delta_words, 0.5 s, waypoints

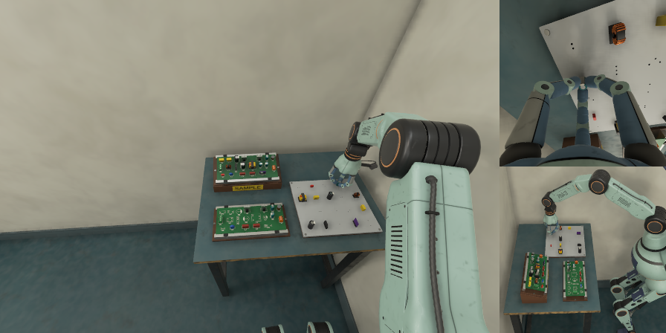R 378 658 531, 0 100 0, -66 0 -75, 9, tips 0 -12 146, 11 6 146, -11 6 146. Base. Camera 685, 0 73 69, 100 0 0

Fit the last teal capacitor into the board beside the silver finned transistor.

R left 46 up 51 near 23 tipaway 0 close 9t500507497i491495495m509495495 B500500500
